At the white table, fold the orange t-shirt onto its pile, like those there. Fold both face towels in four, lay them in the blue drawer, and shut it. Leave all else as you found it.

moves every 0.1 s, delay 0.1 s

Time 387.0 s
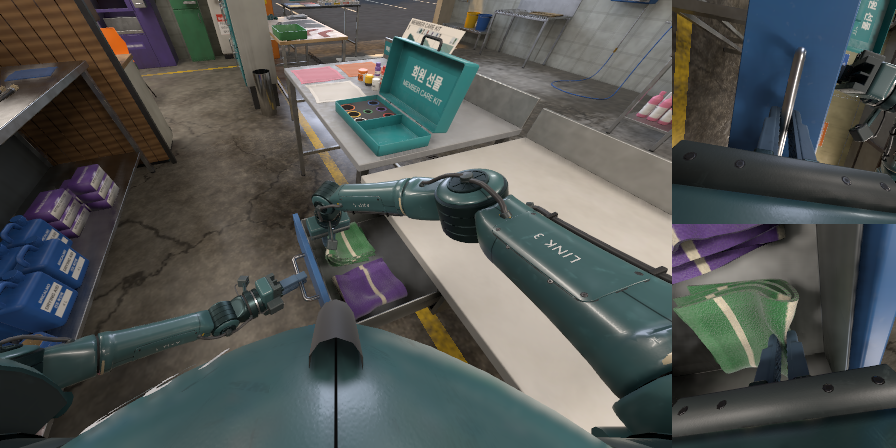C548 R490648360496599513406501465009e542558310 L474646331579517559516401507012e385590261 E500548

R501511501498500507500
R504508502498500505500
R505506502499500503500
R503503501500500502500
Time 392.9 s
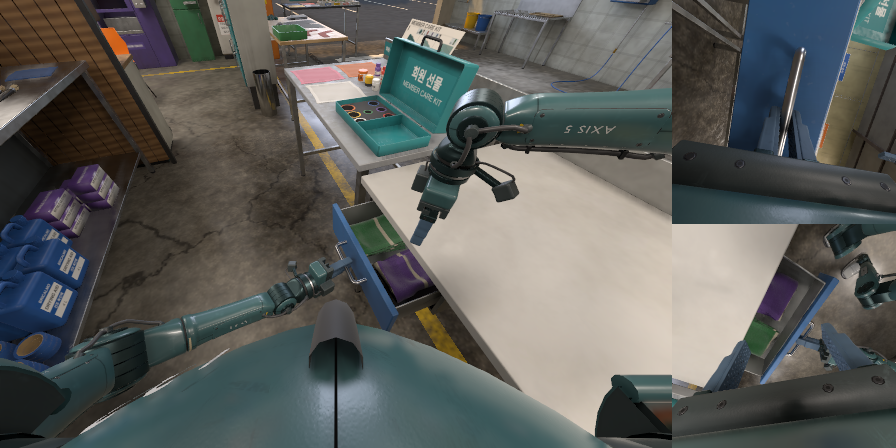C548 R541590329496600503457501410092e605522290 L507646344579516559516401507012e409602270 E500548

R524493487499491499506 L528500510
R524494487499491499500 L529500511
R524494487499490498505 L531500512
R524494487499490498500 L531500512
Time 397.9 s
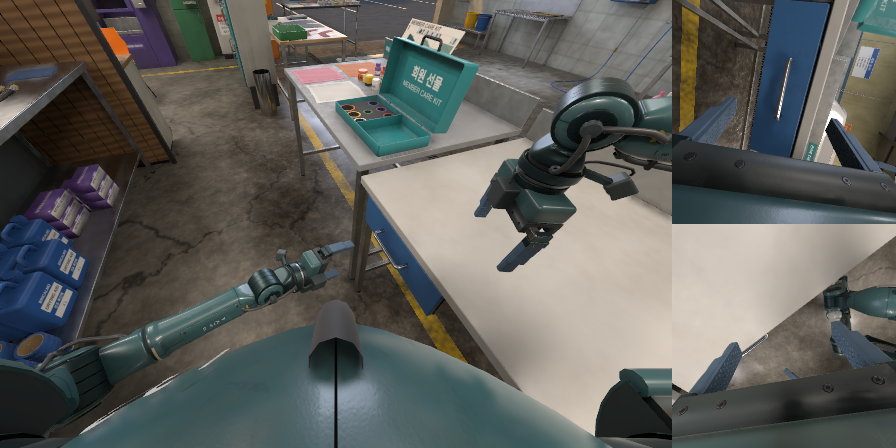C548 R564584314500600500491500400110e622526267 L500632337578532554531406512110e400600263 E500548

L494496497e492493502
hold
hold
hold
hold
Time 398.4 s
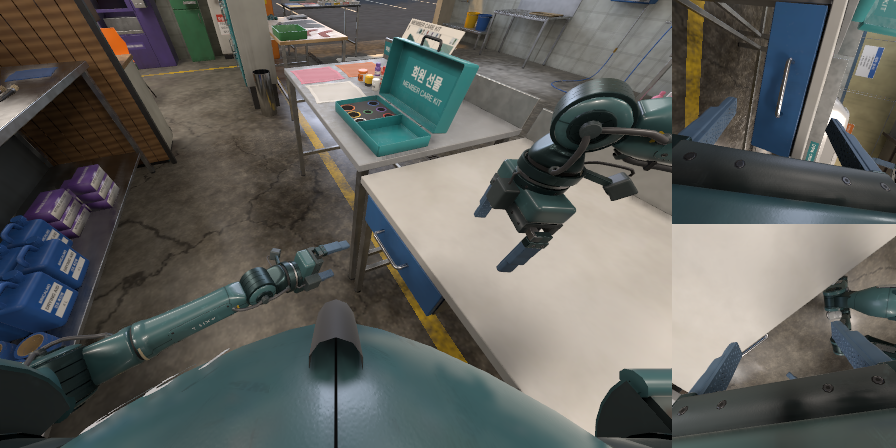C548 R564584314500600500491500400110e622526267 L498631336578534553532406512110e396598262 E500548

hold
L500501501
hold
hold
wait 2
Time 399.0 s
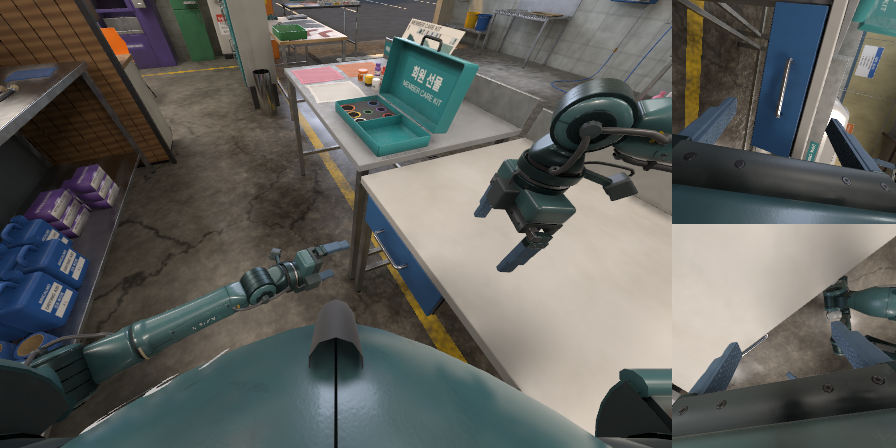C548 R564584314500600500491500400110e622526267 L498631336578533553532406512110e396598263 E500548

hold
hold
hold
hold
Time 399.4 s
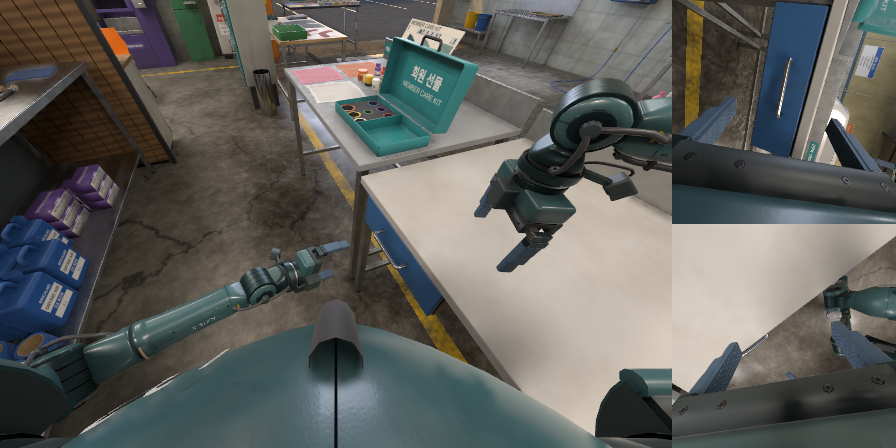C548 R564584314500600500491500400110e622526267 L498631336578533553532406512110e396598263 E500548

hold
hold
hold
hold
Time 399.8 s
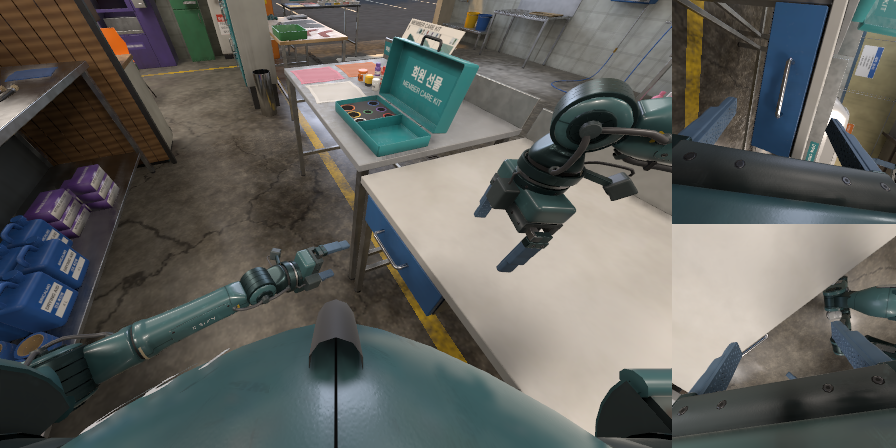C548 R564584314500600500491500400110e622526267 L498631336578533553532406512110e396598263 E500548

done
